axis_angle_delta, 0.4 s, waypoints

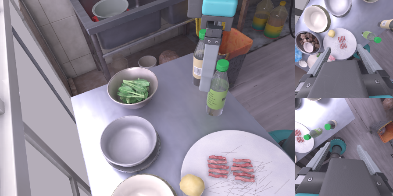R 456 -94 390, 0 0 -100, 0 -100 0, 80. L 439 309 370, 4 0 -100, 4 -100 0, 80. Camera 420 606 635, 29 -58 -76, -94 -32 -12

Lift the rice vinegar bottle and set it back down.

right position: 0.0 0.0 0.0
left position: -5.2 -11.1 -7.5; rotation: 0.10 -0.77 0.63 17.0
